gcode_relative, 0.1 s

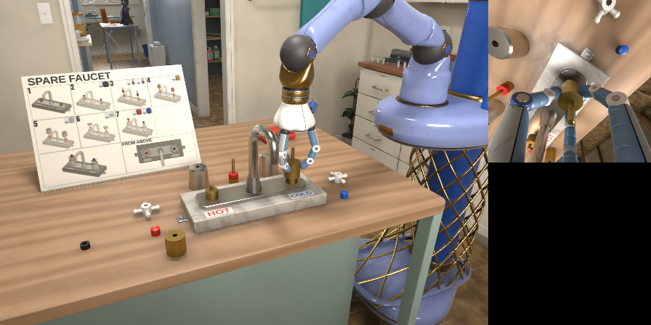R 644 188 930, 0 0 -100, -4 100 0, 33, tips 0 -23 146, 22 12 146, -21 13 146. Base. Camera 1046 881 1290, -34 -84 -41, -93 38 -1

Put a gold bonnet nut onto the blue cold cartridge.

G91 G1 X0.4 Y0.0 Z0.0 A-0.1 B-0.2 C-11.4 S17.7
